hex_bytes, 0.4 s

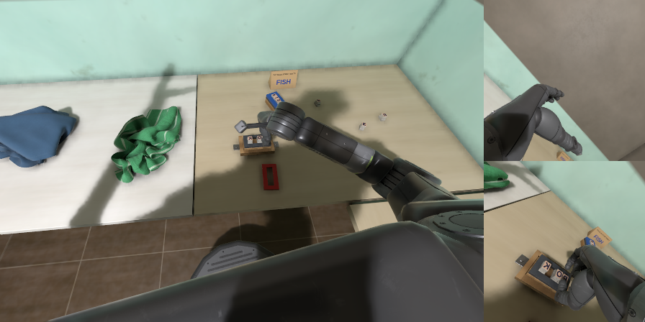R 75 537 419, 0 100 2, -13 -2 99, 12, tips 17 28 106, 17 66 107, 7 43 74, -10 40 66, -22 40 58. L -357 104 246, 79 -8 61, 62 11 -78, 96, tips 15 12 123, 21 -106 124, 4 -106 125, -13 -107 122, -28 -104 102. Base. Head -14 57. Camera 1385, 1 86 52, 100 -1 0

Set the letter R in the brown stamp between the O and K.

41B88967E800800800DEC8008008008008008008008008008008008008097F3813800800802800800800000800800800800800800800800800800800800800800800800800800800800
